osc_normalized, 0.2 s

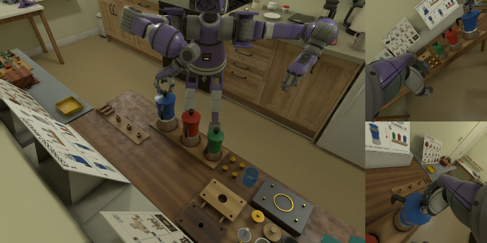R 451 -186 229, 3 -4 -100, -12 -99 4, 21, tips 14 28 125, 24 65 126, 5 63 125, -10 43 56. L 459 340 304, 0 0 -100, -77 64 0, 34, tips 15 -22 124, 24 -71 125, 6 -72 126, -10 -40 66. Base. Camera 1257 -23 832, -71 -7 -70, -10 100 0

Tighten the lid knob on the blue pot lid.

[0.004, -0.006, 0.010, -0.002, 0.004, 0.608, 0.26, 0.006, -0.032, -0.006, -0.001, 0.028, -0.006, 0.006, 0.061, 0.000, 0.000, -0.006, 0.032, 0.000, 0.000, 0.000, 0.000, 0.000, 0.000, 0.28, 0.000, 0.000, 0.000, 0.000, 0.000, 0.000, 0.000, 0.000, 0.000, 0.000, 0.000, 0.000, 0.000, 0.000, 0.000]
